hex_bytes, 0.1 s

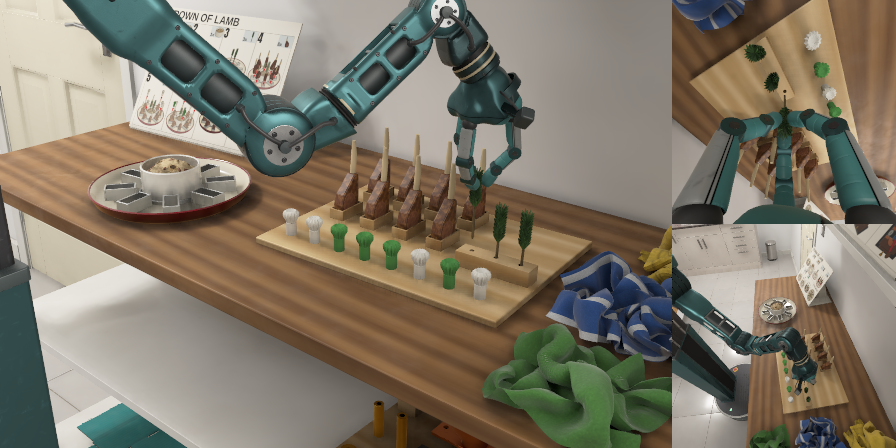R 199 398 1078, 0 100 8, -99 -1 10, 10, tips 0 -12 152, 12 7 152, -13 7 152. Base. Camera 1415, 0 40 92, 100 1 0

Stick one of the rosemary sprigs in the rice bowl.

7FB8017BE800800800FFF800800800800800800800800800800800800
